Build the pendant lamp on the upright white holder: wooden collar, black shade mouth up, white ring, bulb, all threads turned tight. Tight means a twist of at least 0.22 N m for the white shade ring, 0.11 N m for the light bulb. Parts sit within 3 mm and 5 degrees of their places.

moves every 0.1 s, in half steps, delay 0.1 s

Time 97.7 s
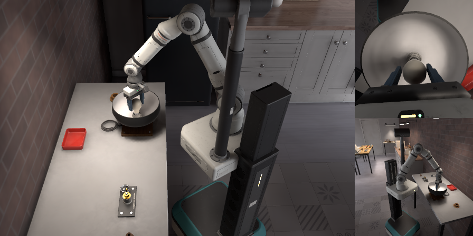C542 R453765567501600500442500419067e515639550

R500498500501380499500
R500500500500380500500
R500500500500380500500
R500500500500382500500
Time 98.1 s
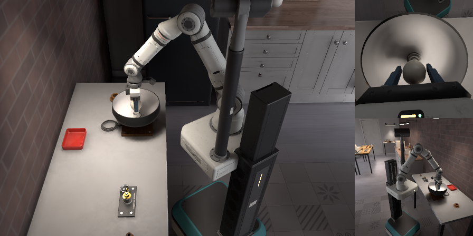C542 R453765567501600500521500402067e515639550

R500500500501382501500
R500500500501380501500
R501500499501380501500
R500500500501380499500
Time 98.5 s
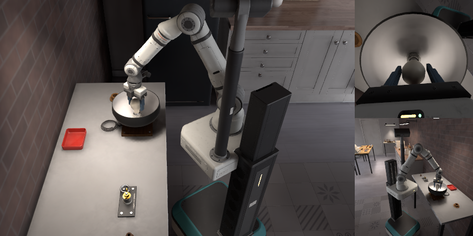C542 R453765567500600500586500449067e515639550

R500500500501382499500
R500498500500382500500
R500498500500382500500
R501500501500384500486
